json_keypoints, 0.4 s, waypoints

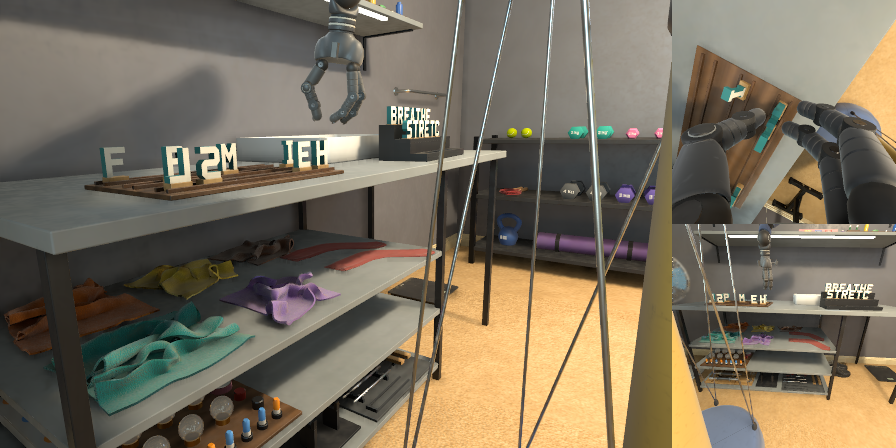R 590 -160 939, 17 1 -99, -87 -47 -15, 31, tips 0 -36 177, 15 26 178, -15 8 176. Base. Camera -118 645 906, 64 -74 -21, -76 -65 -2
{"arm": {"points": [569.8, -160.9, 1057.4, 612.2, -148.1, 943.0, 567.7, -172.0, 935.2], "thumb": [0.0, -36.4, 176.7], "index": [15.2, 26.4, 177.8], "middle": [-15.2, 8.0, 176.5]}, "base": [0.0, 0.0, 0.000]}

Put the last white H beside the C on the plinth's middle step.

{"arm": {"points": [564.7, -125.4, 1025.1, 606.4, -112.5, 910.5, 562.4, -136.6, 903.0], "thumb": [0.0, -36.1, 176.7], "index": [15.2, 26.4, 177.7], "middle": [-15.2, 7.6, 176.2]}, "base": [0.0, 0.1, 0.000]}
